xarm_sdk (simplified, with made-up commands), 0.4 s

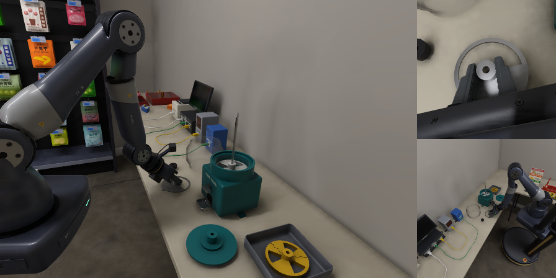R 413 300 21, 52 44 -73, 64 -77 0, 25. Camera 439 -480 518, 10 92 -39, 99 -9 5
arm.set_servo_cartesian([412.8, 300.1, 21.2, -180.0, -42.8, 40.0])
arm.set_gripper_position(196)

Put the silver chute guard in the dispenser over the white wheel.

arm.set_servo_cartesian([413.1, 300.1, 37.4, -180.0, -42.8, 40.0])
arm.set_gripper_position(116)
